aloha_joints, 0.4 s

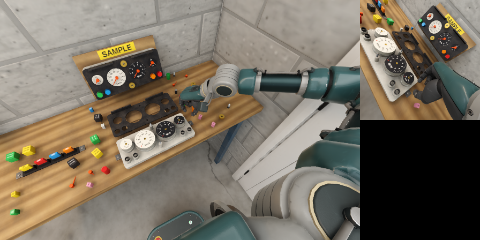R joints 89 80 -107 123 69 -39 18, 454 -234 98, 0 0 -100, 85 53 0, 11, tips 15 28 124, 15 65 125, 6 44 74, -10 40 66, -21 39 60. Torso joints 739. Base. Camera 117 -36 599, 52 -24 -82, -43 -90 0
[1.558, 1.402, -1.875, 2.140, 1.203, -0.681, 0.314, 0.11, 0.015, 0.028, 0.124, 0.015, 0.065, 0.125, 0.006, 0.044, 0.074, -0.010, 0.040, 0.066, -0.021, 0.039, 0.060, 0.739, 0.000, 0.000, 0.000]

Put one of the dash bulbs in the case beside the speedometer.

[1.541, 1.556, -1.849, 1.953, 1.596, -0.655, -0.232, 0.12, 0.015, 0.028, 0.124, 0.015, 0.065, 0.125, 0.006, 0.044, 0.074, -0.010, 0.040, 0.066, -0.021, 0.039, 0.060, 0.739, 0.000, 0.000, 0.000]
